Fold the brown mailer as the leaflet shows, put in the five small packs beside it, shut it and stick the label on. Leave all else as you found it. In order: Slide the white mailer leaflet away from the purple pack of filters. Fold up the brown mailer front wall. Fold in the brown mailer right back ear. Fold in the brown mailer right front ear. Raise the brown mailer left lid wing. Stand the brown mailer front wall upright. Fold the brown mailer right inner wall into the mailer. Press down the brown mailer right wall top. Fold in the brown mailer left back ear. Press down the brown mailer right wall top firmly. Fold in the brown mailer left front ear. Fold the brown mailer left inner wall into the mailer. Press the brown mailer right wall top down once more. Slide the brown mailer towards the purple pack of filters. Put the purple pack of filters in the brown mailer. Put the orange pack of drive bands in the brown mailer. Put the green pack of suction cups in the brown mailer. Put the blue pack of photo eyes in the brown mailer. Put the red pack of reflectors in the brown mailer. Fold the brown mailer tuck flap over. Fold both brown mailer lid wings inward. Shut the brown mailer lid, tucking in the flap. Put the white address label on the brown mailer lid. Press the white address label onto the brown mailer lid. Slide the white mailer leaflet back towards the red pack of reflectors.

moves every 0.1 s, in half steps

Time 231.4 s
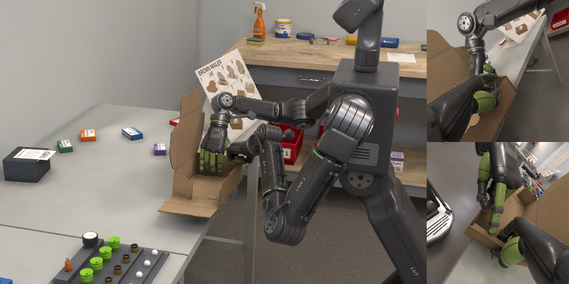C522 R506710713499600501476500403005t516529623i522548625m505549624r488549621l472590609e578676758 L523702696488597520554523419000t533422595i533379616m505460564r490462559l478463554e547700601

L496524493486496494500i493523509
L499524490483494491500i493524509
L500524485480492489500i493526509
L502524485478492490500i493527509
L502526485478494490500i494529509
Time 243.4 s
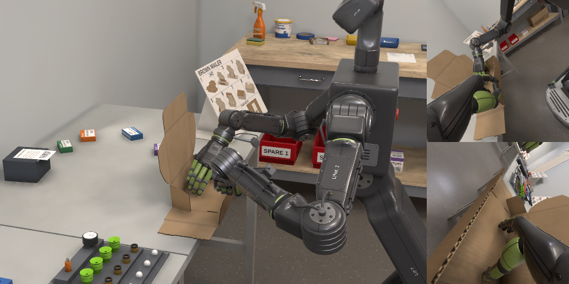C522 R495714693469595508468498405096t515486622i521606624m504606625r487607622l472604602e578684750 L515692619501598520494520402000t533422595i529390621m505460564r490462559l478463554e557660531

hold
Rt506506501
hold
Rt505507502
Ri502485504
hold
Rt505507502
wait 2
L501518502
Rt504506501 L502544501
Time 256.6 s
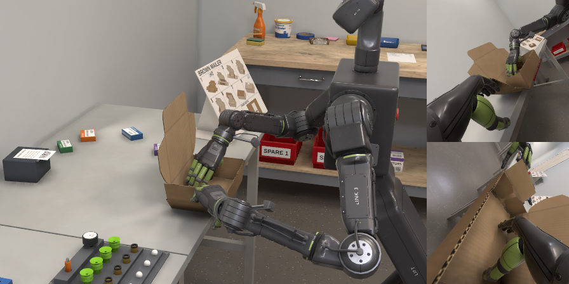C522 R495714693469595509467498406096t514487622i521605625m504606625r487607622l472604602e578684750 L499699622478581555529559425061t515493625i521418626m504415625r488413622l473416611e580686545

L481480528499524498500t500496500i500502500m500504500r500505500l499498499
L479484529500526500500t500501500m500501500r500503500l499498498
L480482531500526500500t500496500i500504500m500502500l499499498
L480482531500524500500t501488499i500507499m500503499
L480484531500526500500t501482498i500509499m500505499
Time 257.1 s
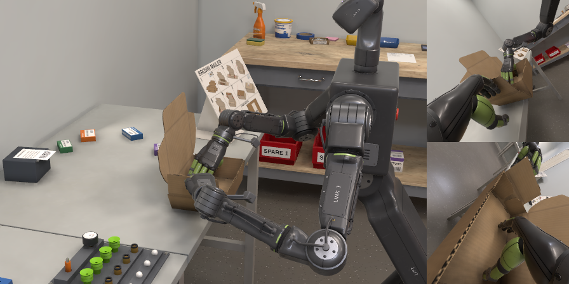C522 R495714693469595509467498406096t514487622i521605625m504606625r487607622l472604602e578684750 L495694629492581559511559420049t515486624i521423625m504421625r488419622l473417609e562685548

L484490532502526499500t500501500i500497500m500499500
L487492533506528500500m500496501
L489494533508528500500m500495501
L487492535510526499500m500496501
L487492535510526497500m500497501
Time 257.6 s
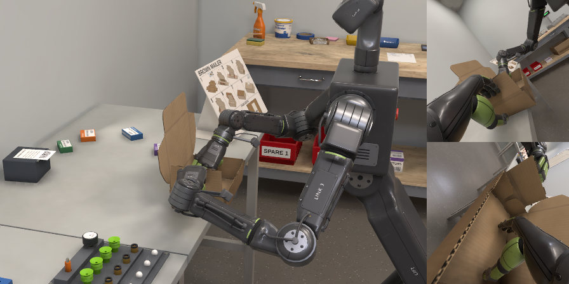C522 R495714693469595509467498406096t514487622i521605625m504606625r487607622l472604602e578684750 L492692638508577564491564424051t515486624i521420625m504420625r488419622l473417609e547687558

L489494534508526498500
L495496533508516500500m500498500
L502498529508506500500
L506500527508500498500
L504500528508500498500
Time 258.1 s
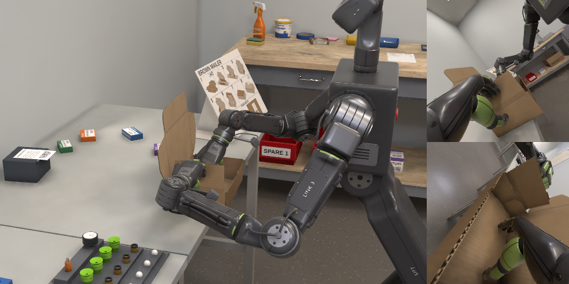C522 R495714693469595509467498406096t514487622i521605625m504606625r487607622l472604602e578684750 L491691645517572568482570430052t515487624i521420625m504419626r488419622l473417609e540688567

L505504525508500498500
L505508525506500498500
Ri502487503 L505510525504500499500m500499500
L506510527i501498500
L507512529490498503500i501497500
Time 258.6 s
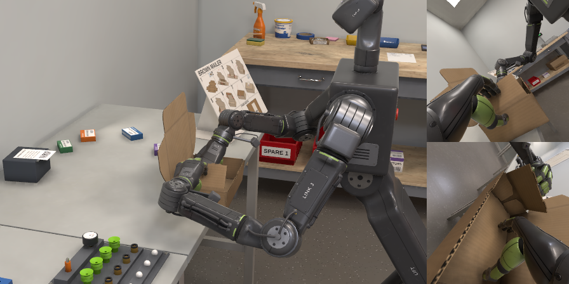C522 R495714693469595508467498406096t514487622i521605624m504606625r487607622l472604602e578684750 L493693652518567572483574435051t515487624i521422625m504419625r488419622l473417609e541691571

L507516531479498506500m499499500
L508518527476500505500i500497500
L504520522478500504500i500499500
L503520516479500506500i499501500m500499501
L501518510479500506500
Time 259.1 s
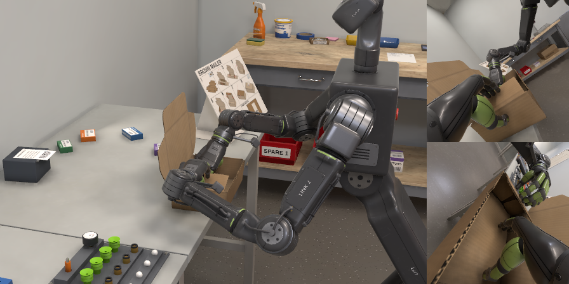C522 R495714693469595508467498406096t514487622i521605624m504606625r487607622l472604602e578684750 L494698657514580558481560422054t515488624i521419625m503419625r488419622l473417609e538689572

L502512508t500498500r500504500l500504500
Lt500494500i500502500m501501500r500505500l500505500
Lt500492500i500503500m500502500
Ri502487503
hold
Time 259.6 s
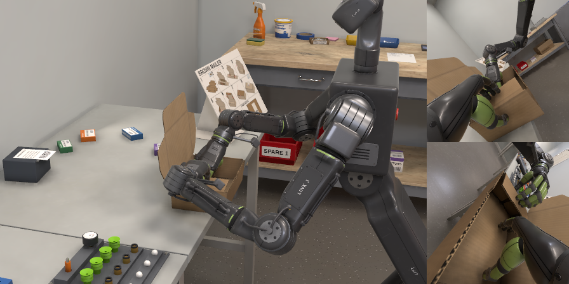C522 R495714693469595508467498406096t514487622i521605624m504606625r487607622l472604602e578684750 L494699658513584553480555419053t515487625i521421625m504418625r488424622l472422609e537688571

Lt500494500i500501500
Lt501496500m500501500
L503502503494500500500t501497500i500499500
L506502505484500503500t501498500e488486489
Ri501486503 L507500504481500506500
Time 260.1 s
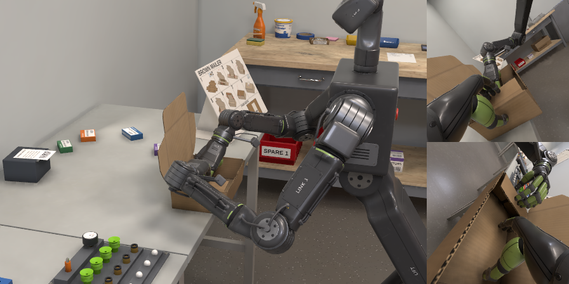C522 R495714693469595508467498406096t514487622i521605624m504606625r487607622l472604602e578684750 L494699658512588547479548415053t515487625i521420625m503418625r488424622l472422609e536687570

L509498503481500506500t501499500
L507502504476500505500
L504506505475500505500m501500500
L502508508473500506500
L500510508473500506500i500499500
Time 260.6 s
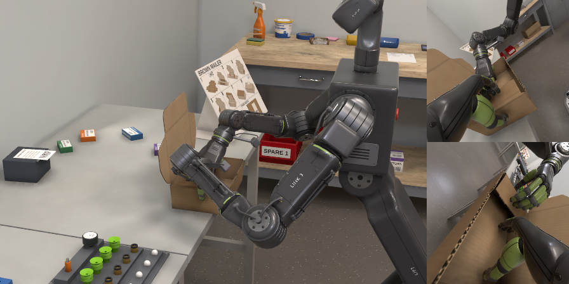C522 R495714693469595508467498405096t514487622i521605624m504606625r487607622l472604602e578684750 L496701658507596526477527407052t515486625i521420625m504418625r488424622l472422609e531682570

L500506506481500506500
hold
Ri502486503
hold
hold
L499506502492500500500t500497500i500502500m500501500
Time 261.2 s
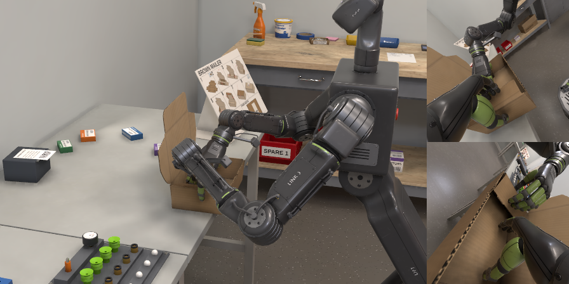C522 R495714693469595508467498406096t514487622i521605624m504606625r487607622l472604602e578684750 L496702658505598520476521405053t515486625i521419625m504418625r488424622l472422609e529681572

L499512502484500503500t500493499i500504500m500502500
L501514502483500505500i500503500
L500514500485500505500t500493499i500504500m500504500r500501500l500502500
L498514499487500504500i500504500m500504500l500503500
L499514498487500504500i500504500m500504500
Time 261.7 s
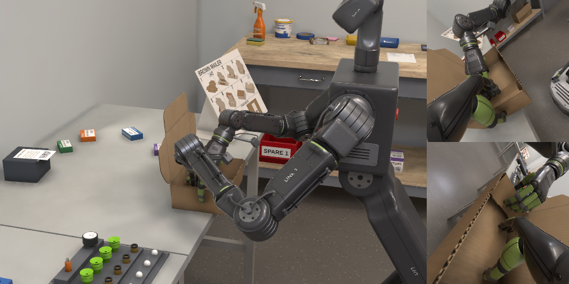C522 R495714693469595509467498406096t514487622i521605624m504606625r487607622l472604602e578684750 L495705658501600506476506403042t515480624i521423625m504422625r488425622l472424609e526679574

L499514498488500503500t500496500i500504500m500504500r500501500l500502500
L498510499490500501500t500496500i500504500l500502500
L498508499t500495500i500504500m500503500r500501500l500503500
Ri503486503 Li500504500r500501500l500503500
Lt500495500m500503500l500503500
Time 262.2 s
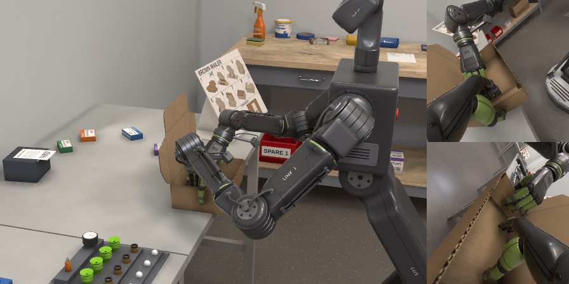C522 R495714693469595509467498406096t514487622i521605624m504606625r487607622l472604602e578684750 L495707657501600500476501403035t515477624i521427625m504426625r488426622l472427609e525678575

Ri503486504 Lt500494499i500504499m500503499r500501500l500503500
Ri503485504 Lt500492498i500505499m500503499r500502500
Ri503486503 L500500500t501491498i500506499m500504499l500502500
L500500500t501490498
Lt501489498i500506499r500502500
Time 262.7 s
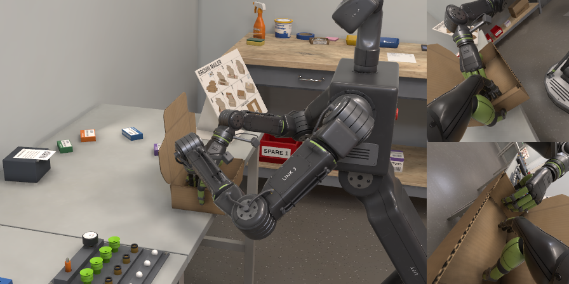C522 R495714693469595508467498406096t514487622i521605624m504606625r487607622l472604602e578684750 L495707657501600500476500403030t515475624i521430625m504429624r488428622l472431609e525678575

Lt501488498i500506499
Ri502485504 Lt501487497i500507499m500503500r500502499l500501500
Lt501486497i500508499m500503500r500502499
Ri502486503 Lt501486496m500504499l500502500
Lt501489498i499505499m500502500
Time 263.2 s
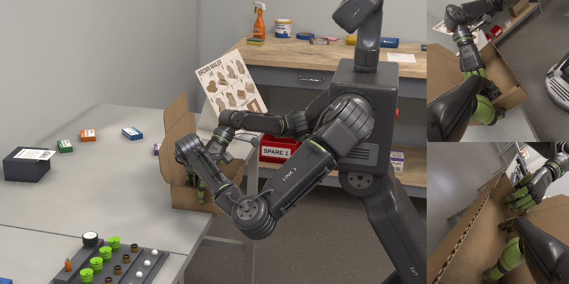C522 R495714693469595508467498406096t514487622i521605624m504606625r487607622l472604602e578684750 L495707656501600500476500403025t516472624i521433625m504432624r488431621l472432609e525678574

Ri502487503 L502500506500500500500t500493499i499502499m499500500r500500501
Lt500496500i500501500m500499501r500499501
Ri502486503 Lt500498500i500499500m500498501
Ri502487503 Lt500498500r500501500
Lt501498500m500499500r500501500
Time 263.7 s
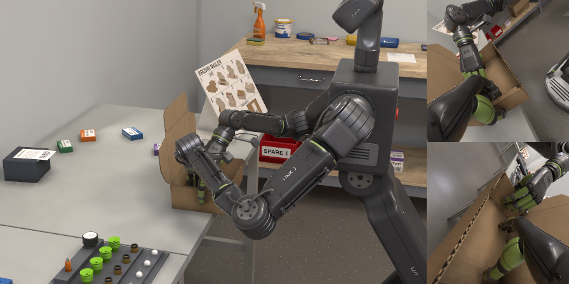C522 R495714693469595508467498406096t514487622i521605624m504606625r487607622l472604602e578684750 L495707657501600500476500403029t515475625i521431625m504430625r488431622l472433609e525678575

Lt500499500
hold
Li500499500
Lt500499499
hold
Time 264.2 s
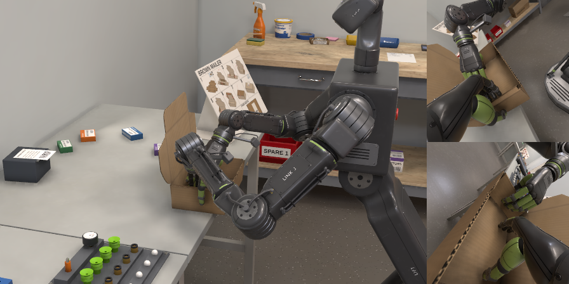C522 R495714693469595508467498406096t514487622i521605624m504606625r487607622l472604602e578684750 L495707657501600500476500403032t515477625i521430625m504430625r488431622l472433609e525678575

hold
Lt501495499i500501500
L500500500t501491499i500503500m500501500r500501500
L500502500t501485497i500506499m500503499r500502500
L500510500t502475493i500512497m500506498r500503499
Ri501487503 L500518500t504467487i500517495m500509497r500505499
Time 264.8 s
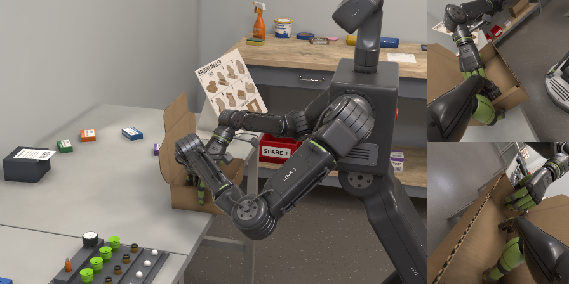C522 R495714693469595508467498406096t514487622i521605624m504606625r487607622l472604602e578684750 L495707656500600500476500403025t515472624i521433625m504432624r488433622l472433609e525679574

L500520500
L501518502t503471489i499513496m500506499r500503499l500502500
Ri502487503 L501520502t503473489r500503499
L500520500t503473489
L499520498
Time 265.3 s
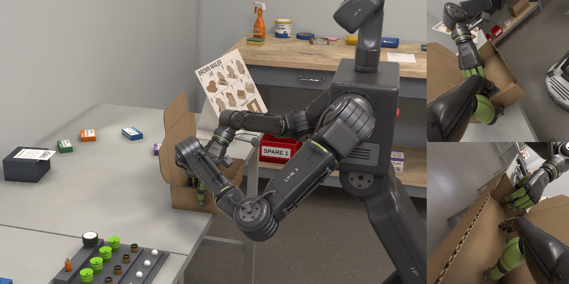C522 R495714693469595508467498406096t513487622i520605624m504606625r487607622l472604602e578684750 L495709655500600501476501403015t515466622i521436624m504436624r488436621l472435609e526679573

L499520498
L499518498
Ri503487503 L499518496
L499516498
L499514498
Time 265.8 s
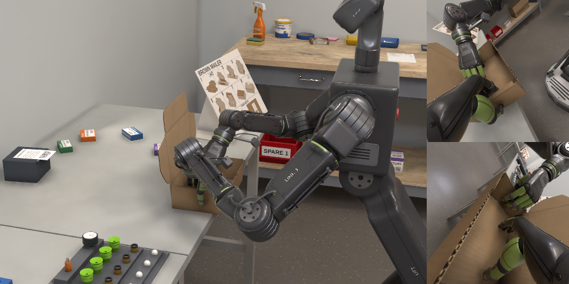C522 R495714693469595509467498406096t514488622i520605624m504606625r487607622l472604602e578684750 L495709654500600501476501403013t515464622i521436624m504436624r488436621l472435609e526679573

L499512498
L499510498
hold
L500508500t503475489i500516495m501508498l501503500
Ri503486503 L500508500
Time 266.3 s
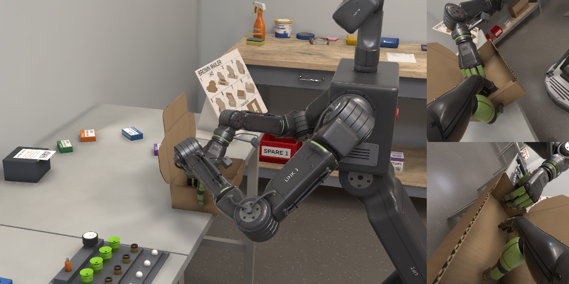C522 R495714693469595508467498406096t514488622i521605624m504606625r487607622l472604602e578684750 L495709654500600501476501403010t515462621i521437624m504436624r488436621l472436609e526679572

hold
Lt503476489i499514495m500506498l500502500
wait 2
Ri503486503
Ri503486503
Ri503486504
hold
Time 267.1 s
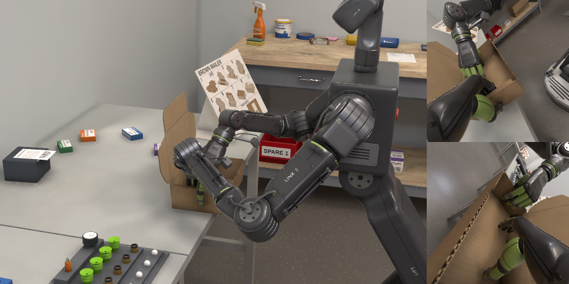C522 R495714693469595508467498406096t514487622i521604625m504606625r487607622l472604602e578684750 L494709653500600500476500403004t516459621i521441624m504440623r488438620l472439609e526679572

Ri503487503
Ri503487503
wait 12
Lt503478490m500507498r500501500l500501500
hold
Ri502487503
hold
R504518507t502511503i501488502m500495500r500490500l500497502 Lt503480491i499512496m500505497
R504506507t501510503i500491501 Lt503483493i500511497m500505498
R507480504m500494500r500496500l500497502 Lt502484494i500510497m500504498
R515448502m500494500r500498500l500496502 Lt502485494
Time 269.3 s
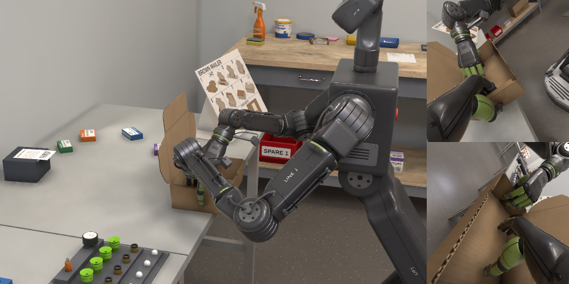C522 R496713693471595509467499405089t515495624i521597625m504601625r487598622l472601604e577683750 L494709653501600500476501403004t516460621i521441624m504440624r488439620l472439609e526679572

R526430488501504502500t500505501m500499501l500496502 Lt502486495i499509497
R540444473499508502500t500513501i500495501m500498500 Li499508497r500500501
R549458462497510505500t500503500i500498500 Lt501487495m501503499
R553462459495510506500t500506501i500496501m500496500
R553464459495510506500t500493499i500503499m500498500 Lr500501500
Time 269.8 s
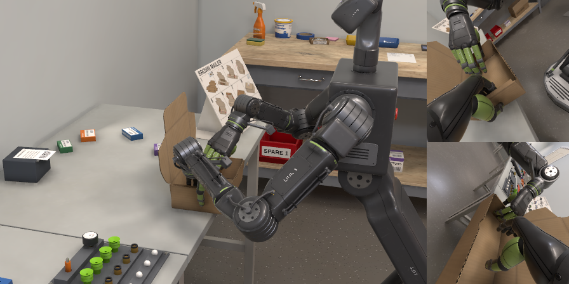C522 R506699686468594509461496408076t515504625i521592626m504597625r487597622l472596607e579683751 L494709654500600500476501403005t515460622i521441624m505440624r488439621l472439609e526679572

R552464457497510503500t500494499 Lr500502500
R553474447499508502500
R556494429498504501500e495532454
R560508415
R561510411
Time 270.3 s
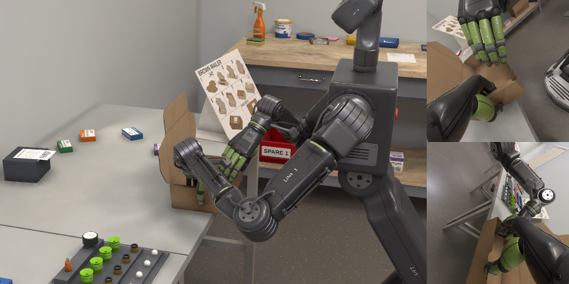C522 R521695670467594509456493411082t515498624i521595625m504596625r487597622l472596607e579690742 L494709654500600500476501403005t515460622i521441624m505440624r488439621l472439609e526679572

R551526426
R533558457
R510560485
R490534503
R481508508
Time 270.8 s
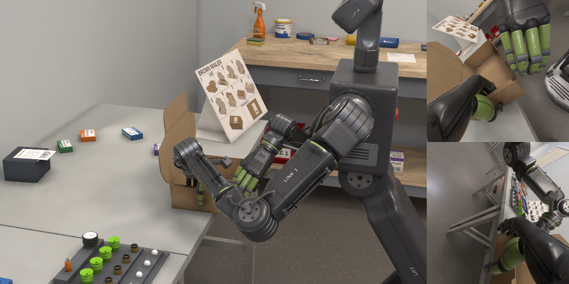C522 R527705659467594510456494411082t515498624i521596625m504596625r487597622l472596607e583695736 L494709654500600500476501403005t515460622i521441624m505440624r488439621l472439609e526679572

R483500507
R487500504
R487500506
R485500506
R485500506 Lt502488495i500508497r500502499
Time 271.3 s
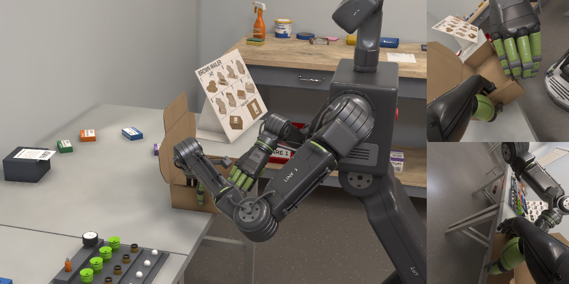C522 R524705660466594509457493410082t515498624i521596625m504596625r489596622l472596606e582694736 L494709654500600500476501403005t515460622i521441624m505440624r488439621l472439609e526679572

R487500506r498501500
Rl500502499
R493500504l500501499
Rr496503500
hold
R510496505r495504500l500502499
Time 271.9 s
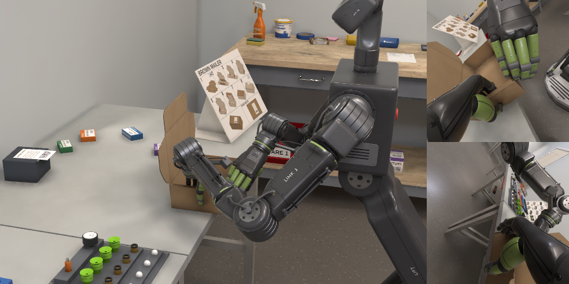C522 R523705660466594509457493410082t515498624i521596625m504596625r490595621l472595607e581694737 L494709654500600501476501403005t515460621i521441624m505440624r488440621l472439609e526679572

R535488506
R537476512r495502500
R512460526r498500500
R486450536r501499500
R476450538r503498500
